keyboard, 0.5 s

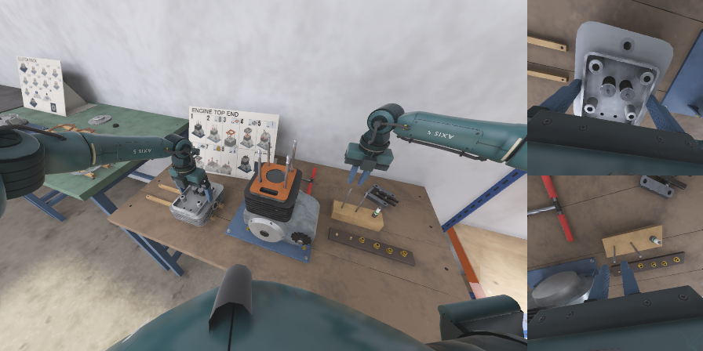R 297 397 405, 1 100 0, 94 -1 -34, 20. L -249 492 429, 0 100 0, 94 0 -34, 110. Base. Head -7 43. Camera 582, 0 68 73, 100 0 0

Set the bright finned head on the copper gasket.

L> f3 x25
